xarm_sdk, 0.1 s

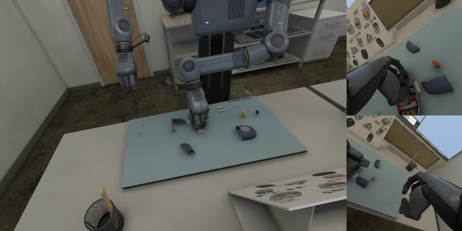R 400 -399 936, 0 0 -100, 100 0 0, 2, tips 17 33 108, 25 59 109, 6 44 75, -13 40 67. L 464 -167 784, -10 -4 -99, -94 -33 11, 18, tips 17 -22 107, 26 -69 110, 6 -44 75, -13 -40 67. Base. Camera 992 -180 1259, -77 -11 -63, -3 99 -14
right.set_servo_cartesian([399.6, -398.9, 936.2, -179.9, -0.2, 89.8])
right.set_gripper_position(19)
right.move_thumb(16.9, 33.0, 107.7)
right.move_index(25.1, 59.5, 109.3)
right.move_middle(5.6, 43.7, 74.8)
right.move_ring(-13.1, 40.2, 66.5)
left.set_servo_cartesian([464.0, -166.8, 784.0, 173.9, -0.3, -70.4])
left.set_gripper_position(159)
left.move_thumb(17.0, -22.2, 107.3)
left.move_index(26.0, -69.4, 110.0)
left.move_middle(5.6, -43.8, 74.8)
left.move_ring(-13.1, -40.0, 66.6)
base.move(0.0, 0.0, 0.0)

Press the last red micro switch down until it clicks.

right.set_servo_cartesian([400.7, -399.0, 936.2, -179.9, -0.2, 89.8])
right.set_gripper_position(22)
right.move_thumb(17.0, 32.9, 107.7)
right.move_index(24.5, 59.6, 109.2)
right.move_middle(5.6, 43.7, 74.0)
right.move_ring(-13.3, 39.8, 65.8)
left.set_servo_cartesian([463.9, -166.1, 789.3, 173.0, 0.3, -70.4])
left.set_gripper_position(192)
left.move_thumb(17.8, -22.7, 107.6)
left.move_index(25.9, -76.7, 114.6)
left.move_middle(5.6, -43.8, 74.2)
left.move_ring(-13.2, -39.9, 66.7)
base.move(0.1, 0.0, 0.0)
